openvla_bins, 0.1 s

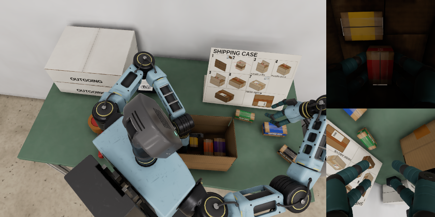R 453 22 921, -36 12 92, -69 63 -35, 35, tips 19 -26 131, 19 26 131, -19 25 131, -19 -25 131. L 84 171 1070, 2 51 86, -9 86 -50, 33, tips 19 24 130, 19 -25 130, -19 -25 131, -19 24 130. Base. Camera 1062, -2 -51 -86

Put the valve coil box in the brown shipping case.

128 128 128 128 128 128 80 128 128 128 128 128 128 128 128 128 128 128 128 128 128 130 128 128 128 42 128 128 128 128 128 128 128 128 128 128 128 128 128 128 128
